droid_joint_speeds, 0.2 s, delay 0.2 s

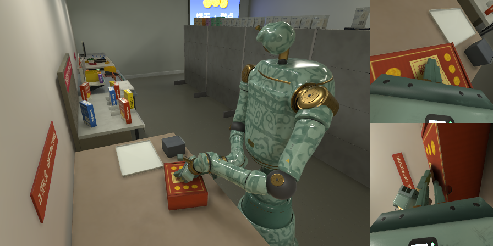R joints 16 0 -68 86 -42 -85 20, 437 42 98, 98 -5 -20, -20 1 -98, 14. L joints 46 31 -69 95 46 -42 -132, 522 32 91, 52 -57 -63, -55 -79 26, 0. Torso joints 389. Base. Camera 642 878 742, -17 -89 -42, -98 19 -1

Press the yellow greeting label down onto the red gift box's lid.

[-0.02, 0.00, -0.01, 0.02, -0.01, -0.02, -0.01, 0.87, 0.00, 0.00, 0.00, 0.00, 0.00, 0.00, 0.00, 1.00, 0.000, 0.000, 0.000, 0.00]
